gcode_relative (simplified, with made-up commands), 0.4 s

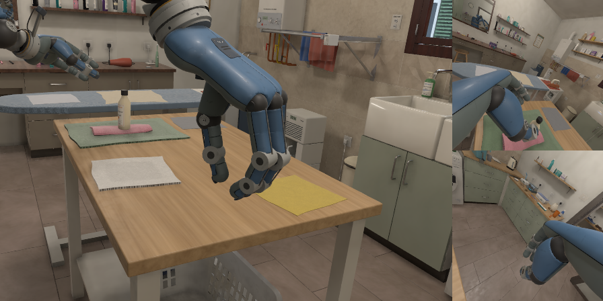R 728 -352 223, 0 0 -100, 54 -84 0, 29, tips 27 47 198, 37 102 200, 7 102 200, -22 102 194. L 708 626 245, 84 -7 -54, -14 -99 -8, 80, tips 26 -22 198, 37 -128 200, 7 -128 199, -22 -128 194. Camera 423 -839 448, 48 82 -31, 87 -48 7

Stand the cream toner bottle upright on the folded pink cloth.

T1 G91 G1 X0.2 Y-0.1 Z-0.2
T2 G91 G1 X-15.6 Y-6.0 Z14.3 A0.0 B0.0 C0.0 S79.8
